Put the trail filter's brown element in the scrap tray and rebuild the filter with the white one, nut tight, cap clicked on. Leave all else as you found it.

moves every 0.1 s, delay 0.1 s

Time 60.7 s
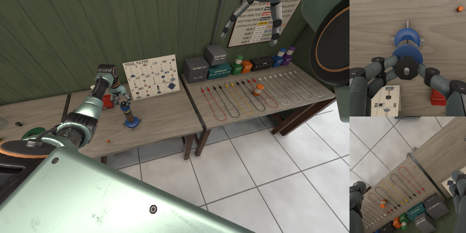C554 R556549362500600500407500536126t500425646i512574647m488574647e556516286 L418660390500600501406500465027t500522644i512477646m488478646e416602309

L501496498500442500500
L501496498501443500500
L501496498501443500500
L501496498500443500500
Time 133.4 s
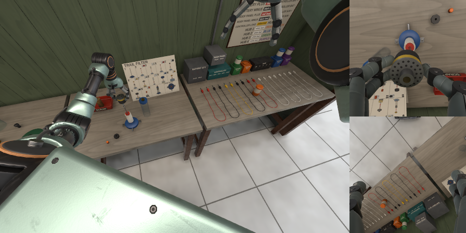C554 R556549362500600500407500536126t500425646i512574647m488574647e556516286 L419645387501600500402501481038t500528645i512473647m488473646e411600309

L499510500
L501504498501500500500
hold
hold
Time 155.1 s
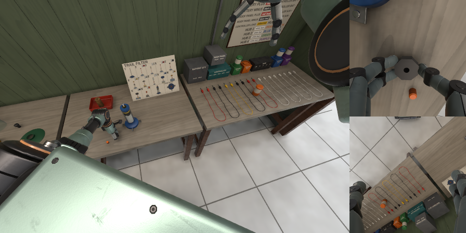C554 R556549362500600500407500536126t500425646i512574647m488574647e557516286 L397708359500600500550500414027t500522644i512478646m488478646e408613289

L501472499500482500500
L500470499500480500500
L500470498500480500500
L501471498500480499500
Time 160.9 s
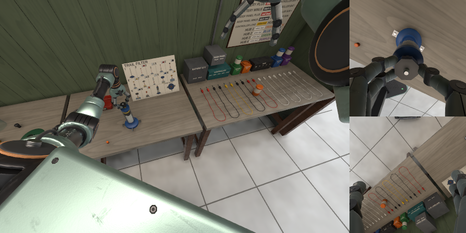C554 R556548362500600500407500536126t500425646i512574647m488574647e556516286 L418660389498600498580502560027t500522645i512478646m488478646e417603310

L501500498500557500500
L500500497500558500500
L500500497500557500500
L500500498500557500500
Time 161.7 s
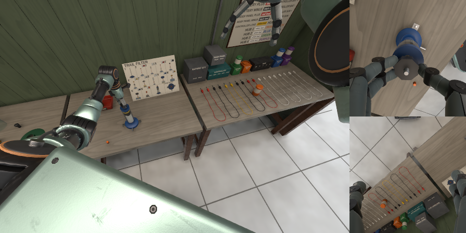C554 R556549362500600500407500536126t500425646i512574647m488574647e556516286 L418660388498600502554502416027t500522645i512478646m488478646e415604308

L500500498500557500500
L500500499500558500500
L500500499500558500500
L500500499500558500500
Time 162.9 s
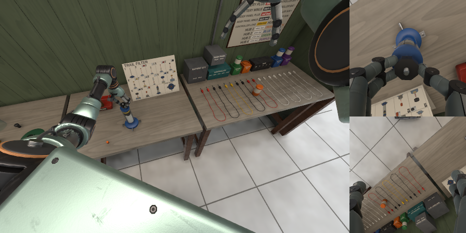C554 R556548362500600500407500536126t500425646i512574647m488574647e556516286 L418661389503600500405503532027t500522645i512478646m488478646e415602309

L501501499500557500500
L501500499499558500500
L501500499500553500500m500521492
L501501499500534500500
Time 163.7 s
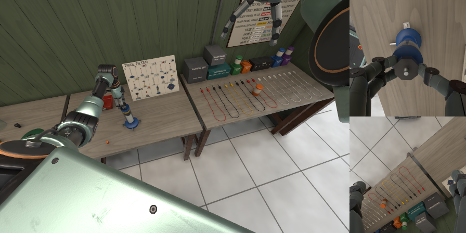C554 R556548362500600500407500536126t500425646i512574647m488574647e556516286 L418661389501600498489502599027t500522645i512478646m488478646e417602311

hold
hold
L500500498500499500500t500483494i500514496m500516494
Lt500494498i500505499m500506498
L500500498500499500500t500501500i500499500m500499500
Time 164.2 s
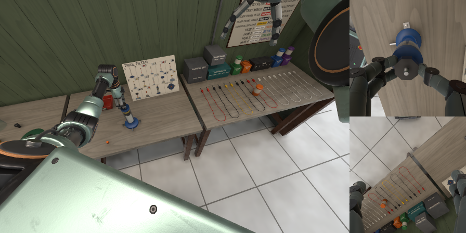C554 R556548362500600500407500536126t500425646i512574647m488574647e556516286 L418661389501600498489503599027t500522645i512477646m488478646e416602310

L500500498500498500500t500502500i500498500m500498500
Lt500503500i500497500m500497500
L500500498501495500500t500504500i500496500m500496500
L500499498501478500500t500506500i500494500m500495500
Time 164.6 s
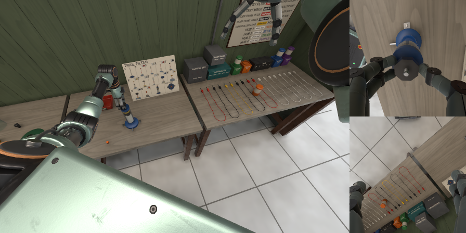C554 R556549362500600500407500536126t500425646i512574647m488574647e556516286 L418661389501600497487503599033t500525645i512475646m488475646e416602310

L500498498501460500500i500497500
L500497498500449500500m500498500
L500498498500447499500
L500498498500445499500
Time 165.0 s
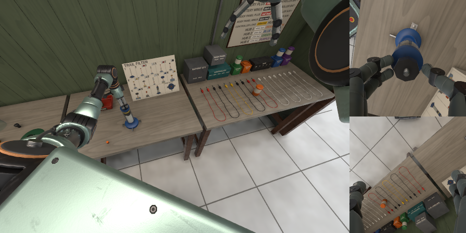C554 R556548362500600500407500536126t500425646i512574647m488574647e556516286 L418661389502600499435502576042t500530645i512471646m488471646e416602309

L500499497501445500500
L500499497500445500500
L500498497500446499500
L500498498500446499500
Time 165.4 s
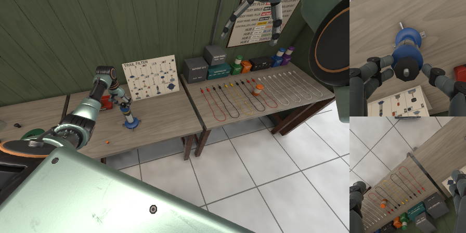C554 R556548362500600500407500536126t500425646i512574647m488574647e556516286 L418661388503600501400502508043t500530645i512471646m488471646e414603308

L501498497500445500500
L501498497500445500500
L502499497501445499500
L501499498501444499500
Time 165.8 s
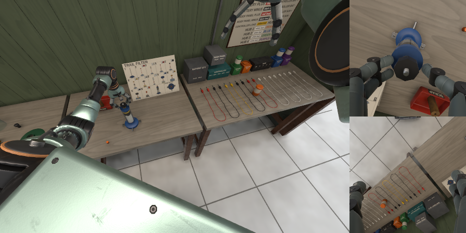C554 R556548362500600500407500536126t500425646i512574647m488574647e556516286 L417661388501600502424503435043t500530645i512471646m488471646e413603307

L501498498500445499500
L501498498500445499500
L502498498500446499500
L502499498500445499500
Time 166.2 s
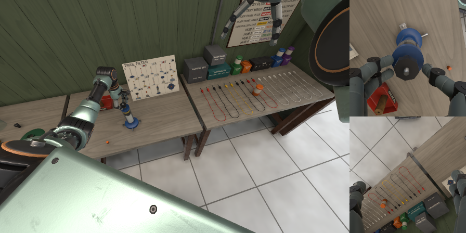C554 R556548362500600500407500536126t500425646i512574647m488574647e556516286 L418661388500600503492503400043t500530645i512471646m488471646e413604306

L502498498500444499500
L501498498500446500500
L501498499500446500500
L501499499500446499500
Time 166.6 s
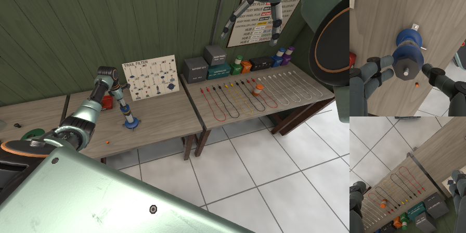C554 R556548362500600500407500536126t500425646i512574647m488574647e556516286 L418661388498600503565503424043t500530645i512471646m488471646e414604306

L501498500501445499500
L501498500501445499500
L501498499500446499500
L500498499500445499500
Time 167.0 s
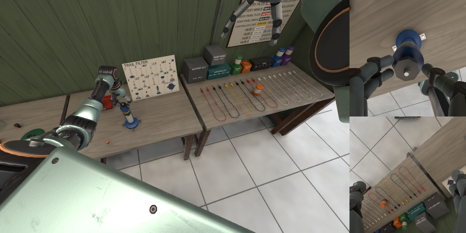C554 R556548362500600500407500536126t500425646i512574647m488574647e556516286 L418661388498600502600502493043t500530645i512471646m488471646e415604307

L500498499500445499500
L500498499500445499500
L501499499500448499500
L500499499500467499500
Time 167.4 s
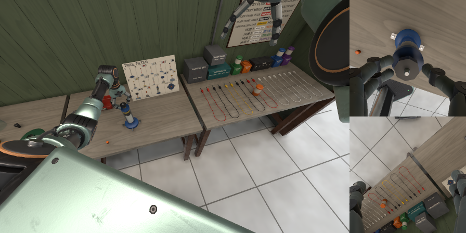C554 R556548362500600500407500536126t500425646i512574647m488574647e556516286 L418661389499600500575501566043t500530645i512471646m488471646e416603308

hold
L500498498
hold
Lt500497500i500504500m500504500
Lt500489500i500512500m500512500
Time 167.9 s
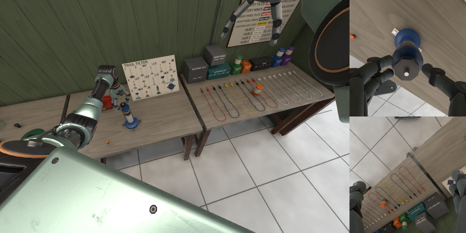C554 R556548362500600500407500536126t500425646i512574647m488574647e556516286 L418661389500600500561500579043t500530645i512471646m488471646e416603309

hold
Lt500495500i500503500m500503500
L501498499500501500500t500496498i500503498m500503498
Lt500486494i500510496m500511496
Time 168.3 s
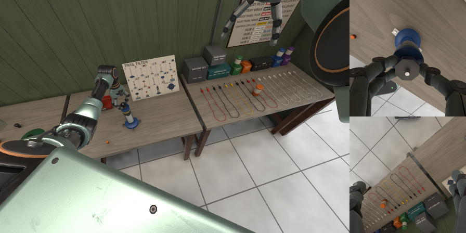C554 R556548362500600500407500536126t500425646i512574647m488574647e556516286 L418661389500600500561500579030t500524646i512477647m488476647e416603309

L501499499500505500500t500477490i500518493m500518493
L501498498501522500500t500479491
L501498498501540500500t500477490i500520493m500520493
L501498498500550500500t500478491
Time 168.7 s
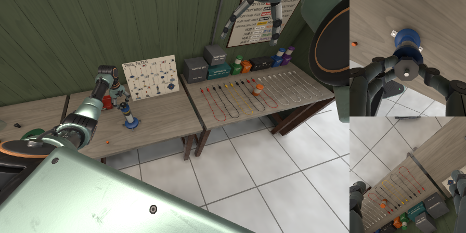C554 R556549362500600500407500536126t500425646i512574647m488574647e556516286 L418661389500600500577500564027t500522644i512478646m488477646e416603308

L501498498500553500500i500519494
L501498498500554500500
L501498497500555500500
L501498497500556500500
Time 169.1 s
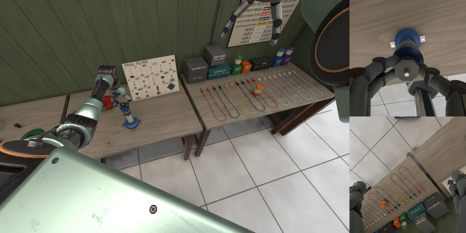C554 R556548362500600500407500536126t500425646i512574647m488574647e556516286 L418661388500600500600500494027t500522644i512478646m488478646e416603308

L500498497500555500500
L500498497500555500500
L500498498500556500500
L500498498500555500500
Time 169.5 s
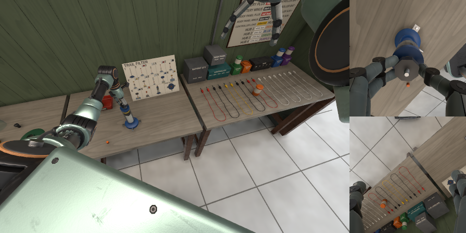C554 R556549362500600500407500536126t500425646i512574647m488574647e556516286 L418661388500600500565500424027t500522644i512478646m488478646e415603308

L500498498500554500500
L500498498500554500500
L500498498500555501500
L500498498500555501500
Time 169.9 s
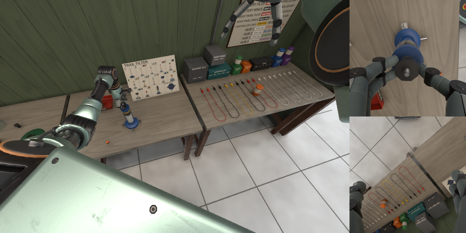C554 R556548362500600500407500536126t500425646i512574647m488574647e556516286 L418661388500600500492500400027t500522644i512478646m488478646e415603308

L500498498499554500500
L500498499499555500500
L500498499500555500500
L500498499500554500500
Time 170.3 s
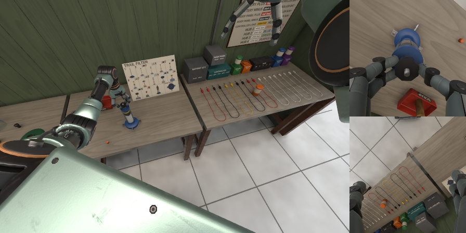C554 R556548362500600500407500536126t500425646i512574647m488574647e556516286 L418661388500600500423500436027t500522644i512479646m488478646e415603308

L500498499500554500500
L500498499500555501500
L500498499500554501500
L500498499500556500500
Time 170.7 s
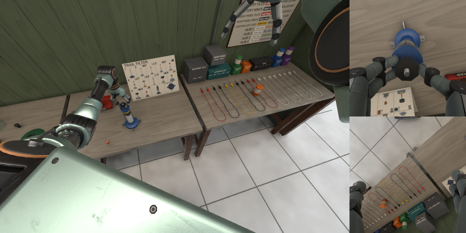C554 R556548362500600500407500536126t500425646i512574647m488574647e556516286 L418661388500600500400500508027t500522644i512478646m488478646e415603308

L500498499500555500500
L501498499500555500500
L501498499500554501500
L501498499500555500500
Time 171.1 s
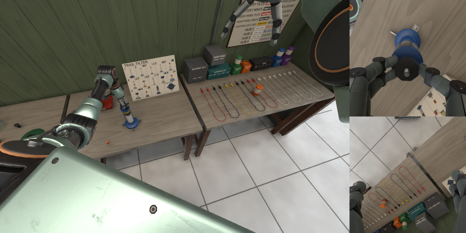C554 R556548362500600500407500536126t500425646i512574647m488574647e556516286 L418661389500600500436501577027t500522644i512478646m488478646e415603308

L501498499500551500500
L501498499501532500500
L501498499501513500500
hold
